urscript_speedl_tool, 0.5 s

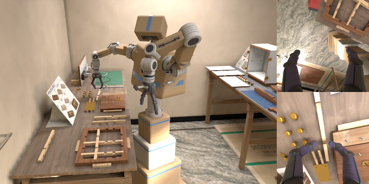R -390 763 2171, 0 100 -1, 99 0 -16, 32, tips 0 -24 146, 0 24 147. L 50 539 1207, 0 100 0, -50 0 87, 126, tips 0 75 146, 0 -74 147. Base. Camera 849, 0 35 94, 100 1 0

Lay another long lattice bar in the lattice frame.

speedl(in_tool([0.100, -0.011, 0.025, 0.00, 0.01, -0.32]), a=5) # right
rq_move(192) # right
set_thumb([0.000, 0.000, 0.000]) # right
set_index([0.000, 0.000, 0.000]) # right
speedl(in_tool([0.001, 0.001, 0.000, 0.00, 0.00, 0.00]), a=5) # left
rq_move(0) # left
set_thumb([0.000, 0.000, 0.000]) # left
set_index([0.000, 0.000, 0.000]) # left
set_base([0.000, 0.000, 0.000])
